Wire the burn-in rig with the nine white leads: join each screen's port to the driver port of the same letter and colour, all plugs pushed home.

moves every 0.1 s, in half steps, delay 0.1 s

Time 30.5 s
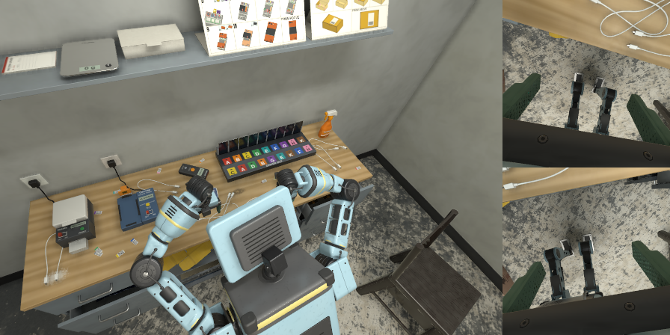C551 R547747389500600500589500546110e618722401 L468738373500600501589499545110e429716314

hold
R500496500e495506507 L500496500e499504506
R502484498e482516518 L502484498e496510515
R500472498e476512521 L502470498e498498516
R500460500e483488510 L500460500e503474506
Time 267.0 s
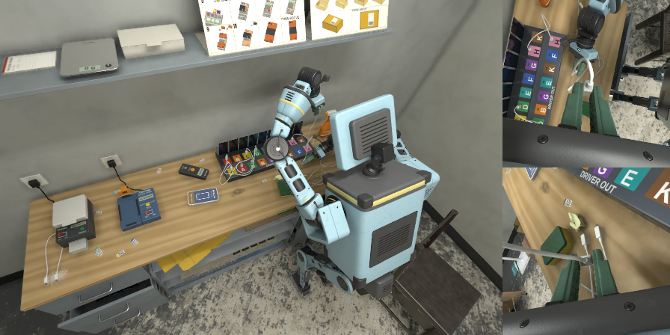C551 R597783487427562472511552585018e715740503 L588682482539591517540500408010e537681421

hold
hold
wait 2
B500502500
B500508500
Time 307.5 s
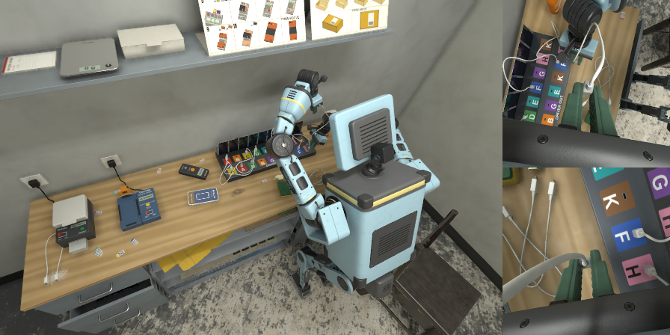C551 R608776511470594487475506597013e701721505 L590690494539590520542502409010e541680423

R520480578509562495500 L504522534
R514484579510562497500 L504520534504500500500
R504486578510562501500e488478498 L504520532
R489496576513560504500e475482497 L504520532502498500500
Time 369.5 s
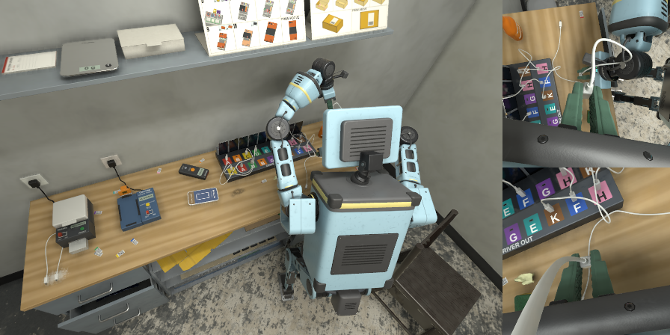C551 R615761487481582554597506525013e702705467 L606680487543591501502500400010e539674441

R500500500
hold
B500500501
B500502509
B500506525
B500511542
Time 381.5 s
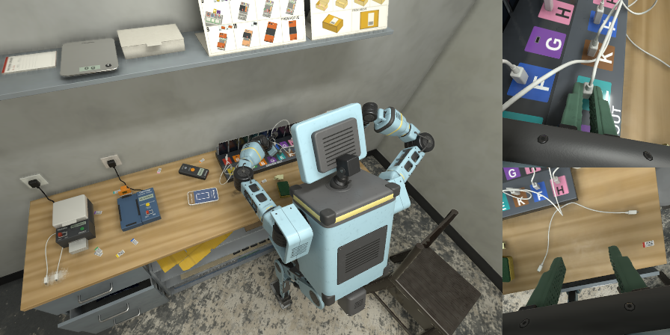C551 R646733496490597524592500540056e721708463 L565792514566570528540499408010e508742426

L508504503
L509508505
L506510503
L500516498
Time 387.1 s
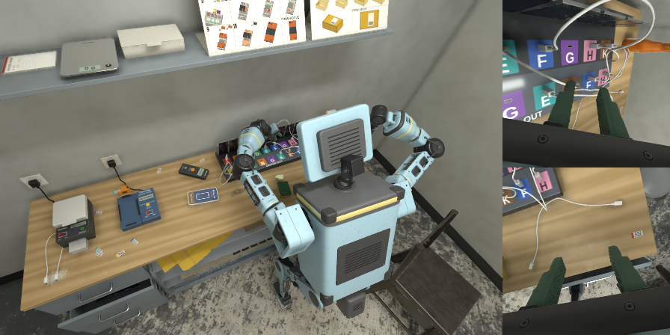C551 R660733491492597525595500532056e732708451 L564766524563569536571431508028e509723430

B484490432
B483489427
B482489424
B482489424
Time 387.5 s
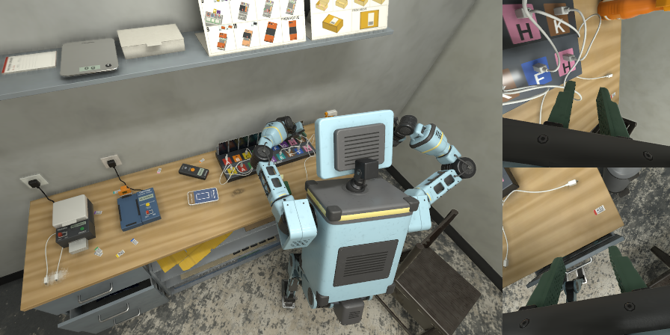C551 R692733474497597526599500512056e754708421 L604766526569569523572431493028e531723445

B483489427
B484489431
B486490438
B488492446
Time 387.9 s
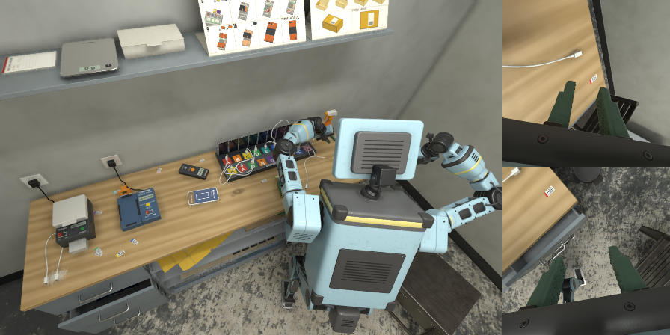C551 R722733449503597526599500490056e770708382 L648766519572569507568431478028e558723456

B490493455
B492495467
B495497480
B498499492
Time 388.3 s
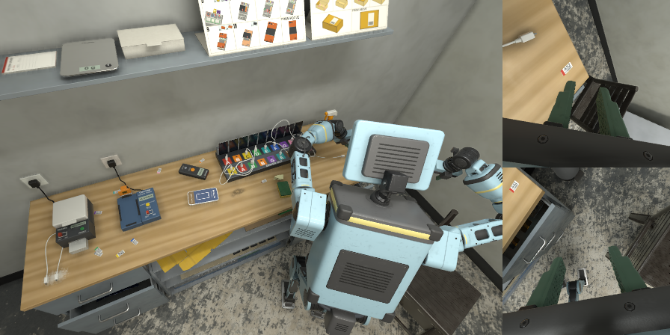C551 R737733429506597525597500476056e776708357 L674766509572569497565431468028e577723460

hold
hold
hold
hold
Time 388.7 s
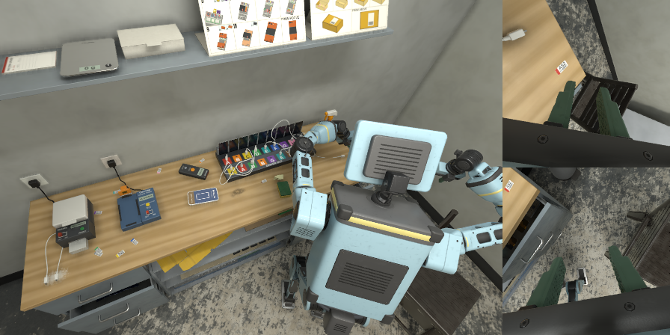C551 R738733428507597525597500475056e776708355 L676766508572569496564431467028e578723460

L500502502496494500503
L499506504490488499505
L497508506482478500500
L495512511472468501503
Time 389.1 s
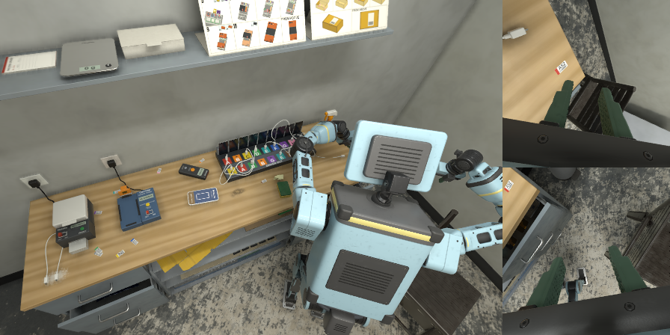C551 R738733427507597525597500474056e776708355 L676766508573569496565429473033e578723460

L494514513466460500500
L494518515462456499504
L492520515457452497500
L494520515457452497503e500496500
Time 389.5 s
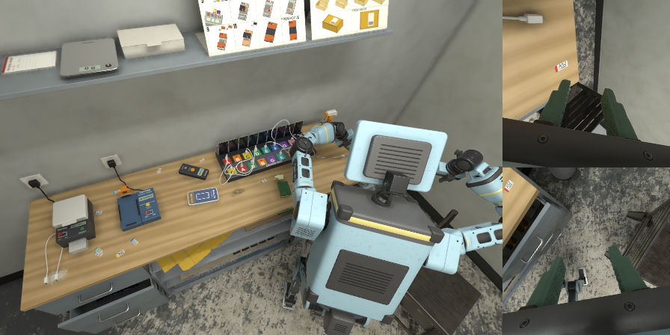C551 R738733427507597525597500474056e776708355 L675769511573569500568428510040e578724460

L494518515459452497500
L494516517459452495503e498508502
L492520515457452495500e496512500
L492520517457452495504
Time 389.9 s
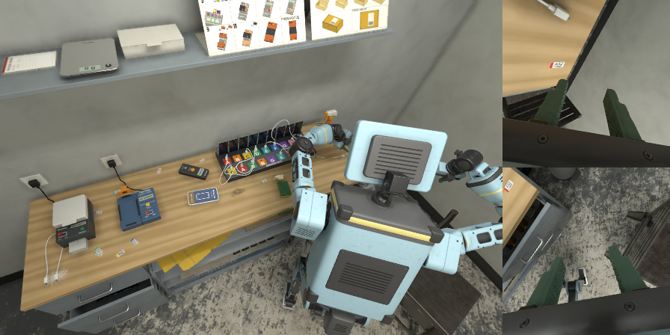C551 R738733427507597525597500474056e776708355 L674773514574567505554437555046e577724460

L494518517457452493500
L494520515457454491503e496518500
L494520515459454491500
L492520515459454491503
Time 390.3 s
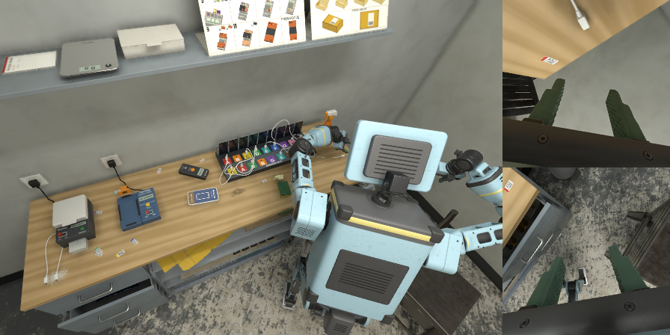C551 R738733427507597525597500474056e776708354 L672778518574566509526459587053e577727460

L494518515459456491500
L494524513461458491500e500524502
L497532510469468492500
L495542509479476495500
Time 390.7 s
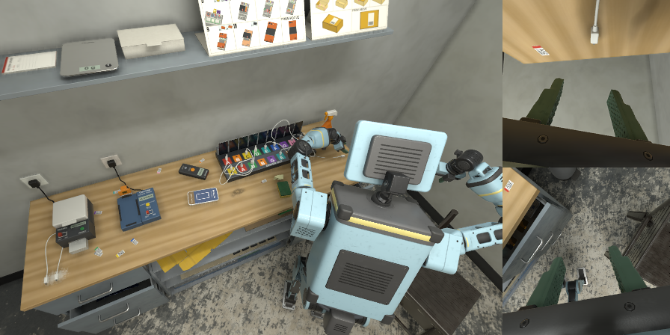C551 R738733427507597525597500474056e776708355 L671782521575565514492488599056e577730460

L499542504488486498500
L500540502494494499500
L500532500
L500522500
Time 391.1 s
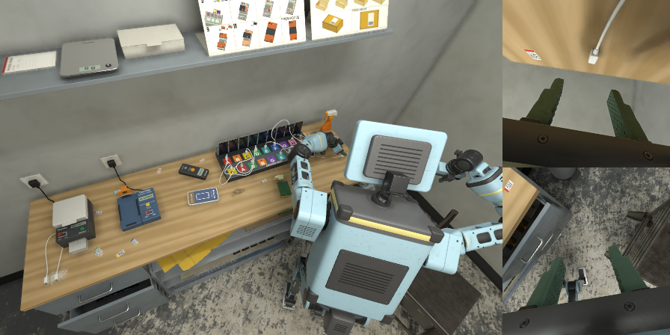C551 R738733427507597525597500474056e776708355 L670791522575564515480500598056e578736460

L500510500
hold
hold
L504504501500498500494
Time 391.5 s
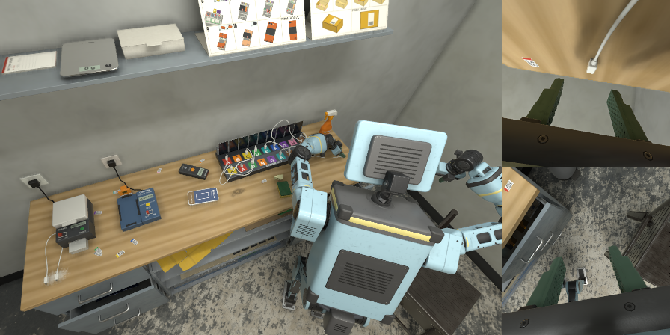C551 R738733427507597525597500474056e776708355 L670794522575564515480500598056e579738459

L508510503500498500477
L515516506
L519520510500500500483
L519522508
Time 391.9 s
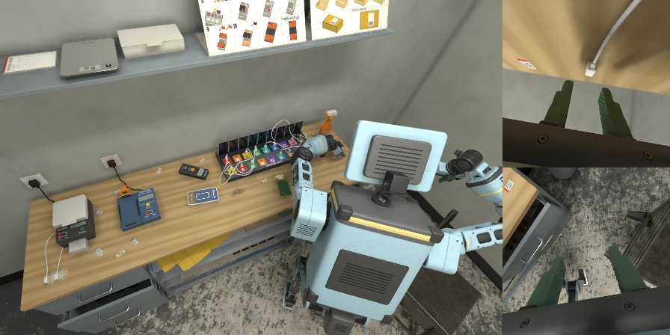C551 R738733427507597525597500474056e776708355 L673797523575564516479500598026e581740459

L513522506
L506522503
L502524500
L500520500
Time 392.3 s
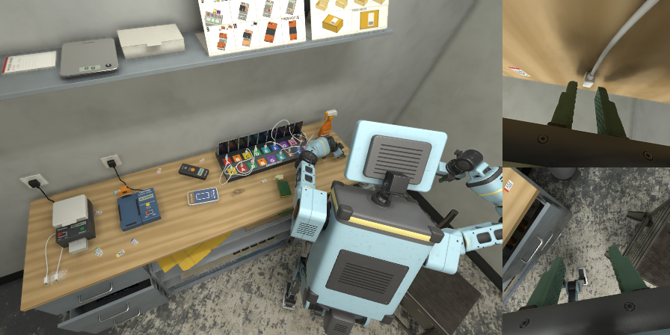C551 R738733427507597525597500474056e776708355 L675802524575564516479500598023e588745457

L500514500
L500510500
L500506500
L500504502
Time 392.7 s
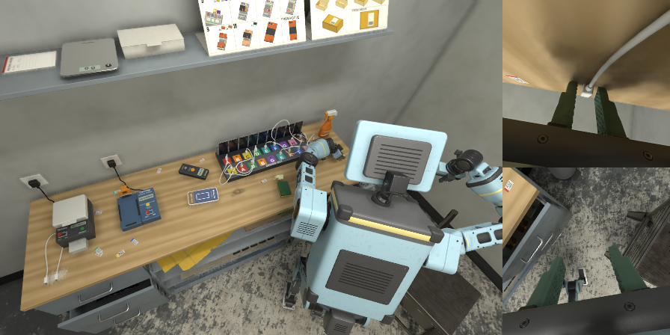C551 R738733427507597525597500474056e776708355 L675804524575564516479500598023e590747456

hold
hold
L500504502500500500477
hold
hold
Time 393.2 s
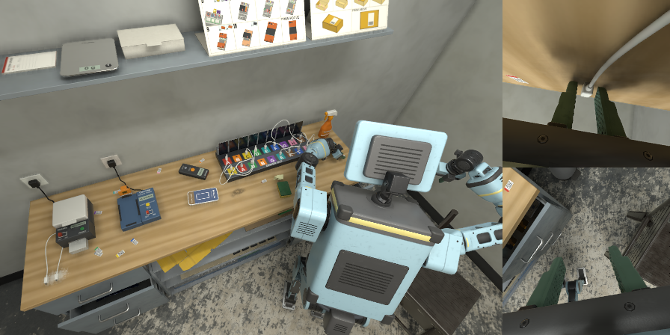C551 R738733427507597525597500474056e776708355 L675804524575564516479500598023e590747456

L501504496
hold
hold
hold
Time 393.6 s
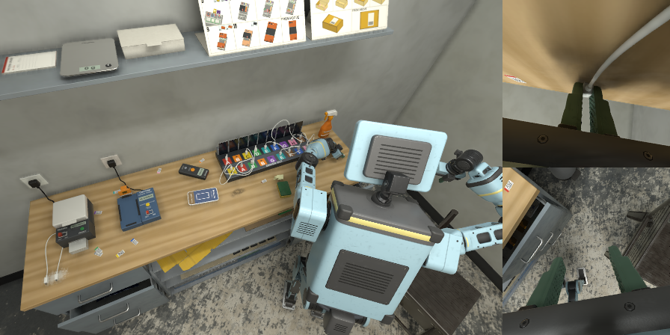C551 R738733427507597525597500474056e776708355 L675804525575564516479499598010e590747456

L502498498
L501488496
L498466496502502502500
L491446495506506503500
L482428486513514504500
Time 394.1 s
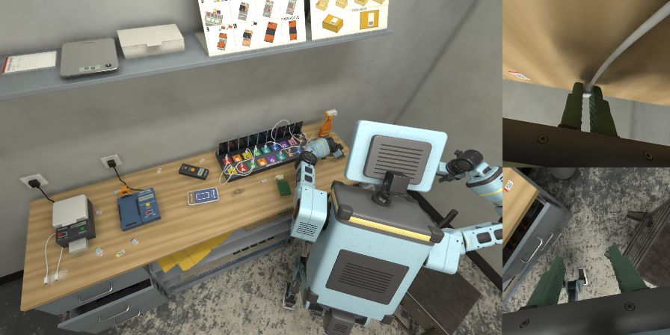C551 R738733427507597525597500474056e776708355 L675801524575564516480499598010e587745457

L473416475519522508500
L461410465530532512500
L452410456536540516500
L448412452538544517500
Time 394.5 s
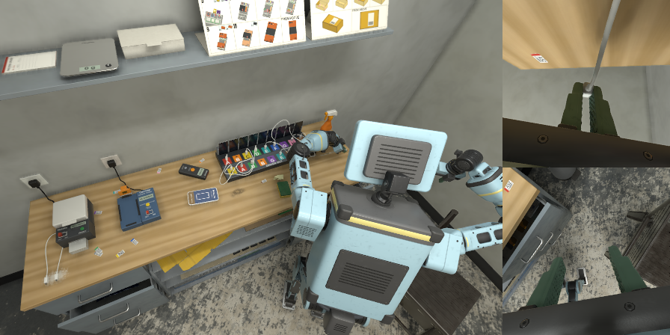C551 R738733427507597525597500474056e776708355 L669784519573566515496483598010e573731460

L447414450538548517500
L447414450540550515500e436442484
L448414452540550515500
L446412452538550515500
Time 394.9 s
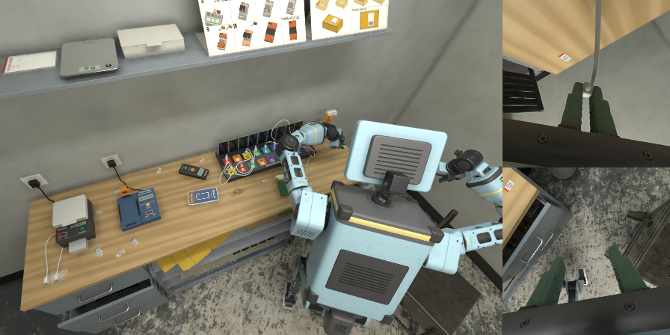C551 R738733427507597525597500474056e776708354 L658765509569571511531456584010e557717458

L445414450538552515500
L447414450536552514500
L448412452536552514500e454464471
L448412452536554512500e460466473
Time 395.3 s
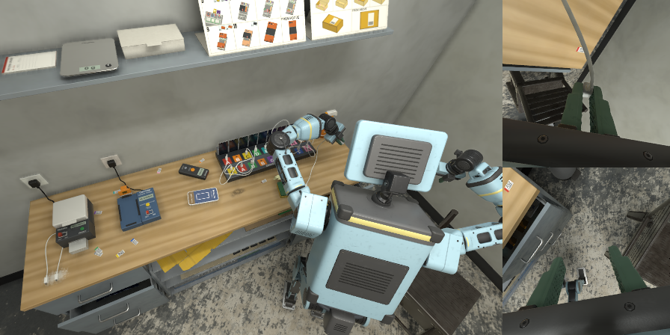C551 R738733427507597525597500474056e776708354 L646746498565576508563441550010e545709453

L447412450534554512500e467468474
L447412450534554512500
L448412452533554510500
L448412452532556510500
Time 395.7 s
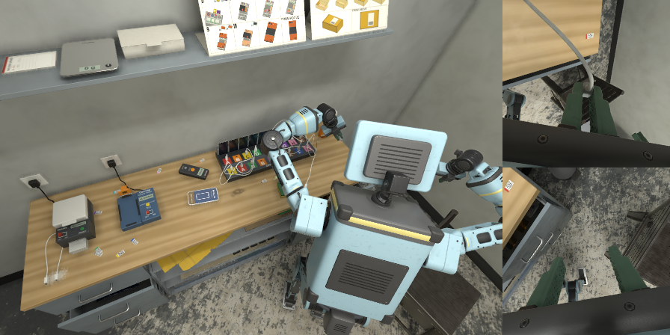C551 R738733427507597525597500474056e776708355 L634727488560580504579439505010e537702447

L448412452532558510500
R496502500 L448412452531558508500e485472478
R488502503500498500503 L448412452529558508500e491468479
R469508508502492502500 L452416456527556507500e498472484
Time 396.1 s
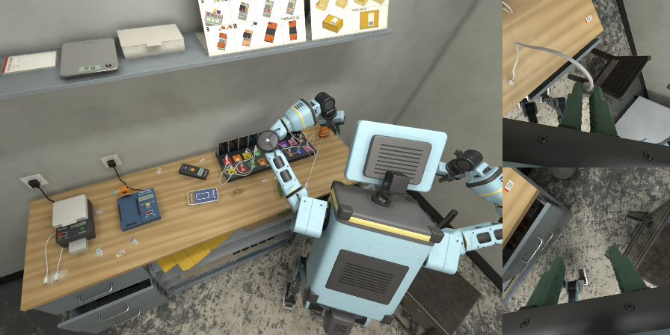C551 R738734427507597525597500474056e776708355 L622708477556583500575449458010e532697442

R447514513504488501500 L461426463527552505500
R424520518504484501500 L475438477523548505500
R404522522504480503504 L487452490521544505500
R393526527506478503500e478478563 L500468500517538504500
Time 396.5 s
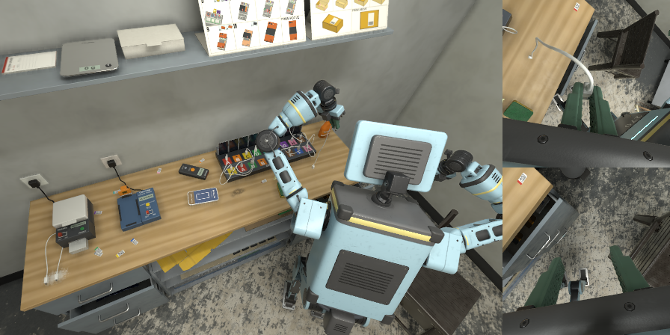C551 R727736430504596528599501483059e775707360 L613692469551586496554465423010e533691440

R385528528508476503503e471478572 L507478507514534502500
R380530527508474503500e462478579 L512482513514532502500
R382530527508474503500e456482582 L514482514514532502500
R383528529510474503500e450486583 L514482512514532502500
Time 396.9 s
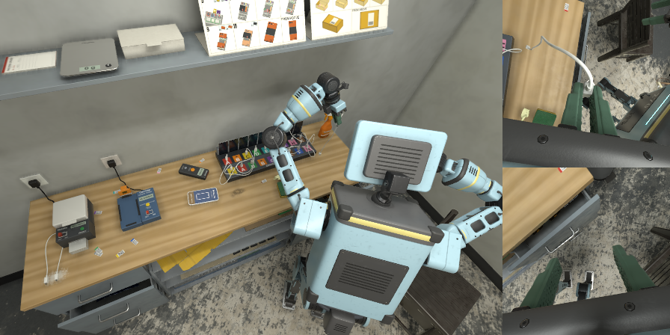C551 R703742436497594533600503501066e769702376 L614686470548588493531476408010e539688442

R383528529510476503505e444490584 L514482512514532500500
R382528527510476503500e434492583 L514482512514532500500
R383528529510476503503 L514480512514532500500
R383528529512476501500 L514482512514532500500
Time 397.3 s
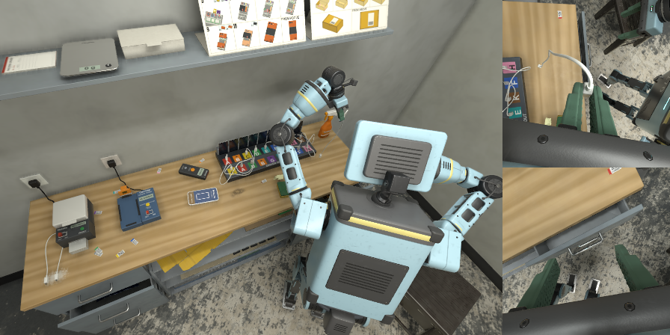C551 R677749443489592538598504520071e756699395 L617682473545589491507487401010e548685444

R387528528512478501500 L512482513512532501500
R398526525512480501500e425506558 L509484511510528501500
R416520523510482501500e435504542 L509488509510524501500
R439514516508488501500e451504528 L509490505508518501500e520488496
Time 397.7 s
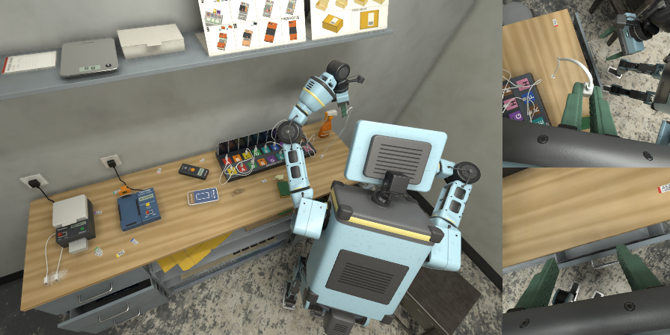C551 R653755449482588543593501536074e739700411 L620678476542590489484495401010e556683445

R463508511504492501503 L506494503504510500500e509486493
R483504506502496500500 L502496502502504500500
hold
hold
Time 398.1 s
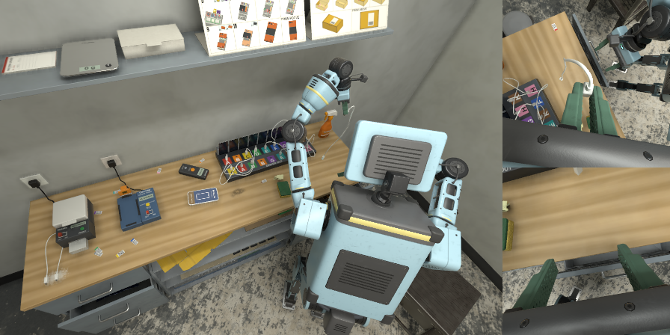C551 R643757451479587545590500543077e731701416 L621676476541591489475499403010e559680444

hold
hold
hold
hold
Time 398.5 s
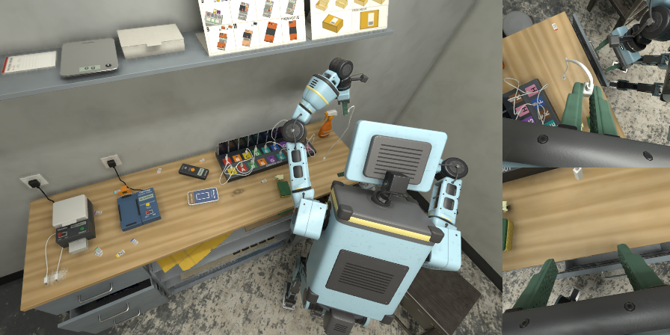C551 R643757451479587545590500543077e731701416 L621676476541591489475500403010e559680444

hold
hold
hold
hold
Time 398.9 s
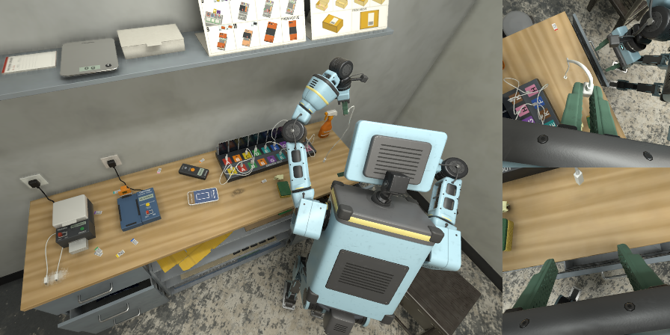C551 R643757451479587545590500543077e731701416 L621676476541591489475500403010e559680444

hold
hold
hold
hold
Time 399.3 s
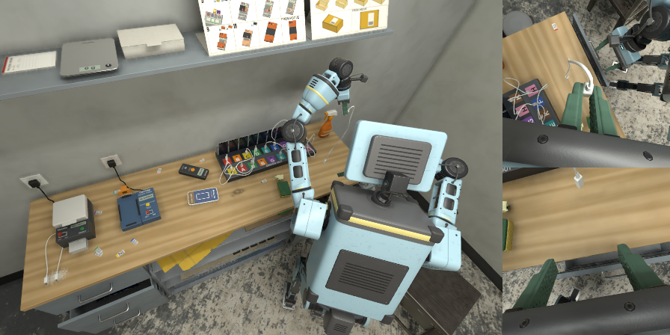C551 R643757451479587545590500543077e731701416 L621676477541591489475500403010e559680444

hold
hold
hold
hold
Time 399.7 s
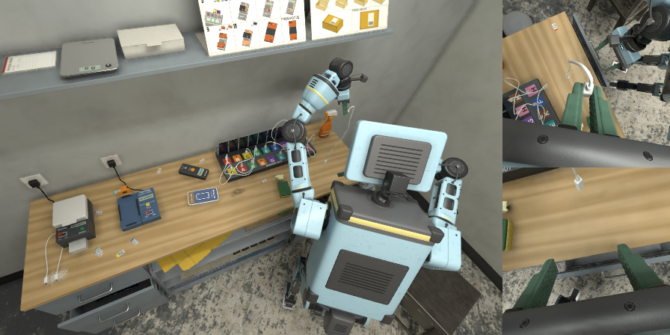C551 R643757451479587545590500543077e731701416 L621676477541591489475500403010e559680444

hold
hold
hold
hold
